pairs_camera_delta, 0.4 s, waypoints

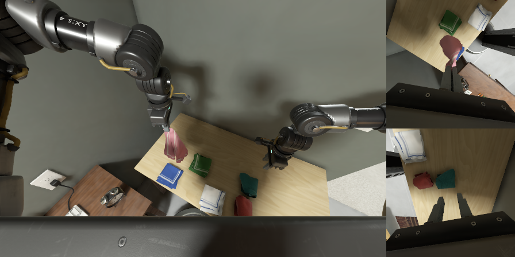R 338 161 598, 0 61 79, 26 -76 59, 31. L -104 -3 510, 0 61 79, -8 79 -61, 2. Base. Head 0 52. Camera 1629, 0 -61 -79

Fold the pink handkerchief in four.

R: position x=+0 y=+0 z=+0 | L: position x=+0 y=+0 z=+0 rotation rx=+0.0 ry=+0.0 rz=+0.0 grip=-2 | base forward=-15 left=-2 turn_left=+14.1
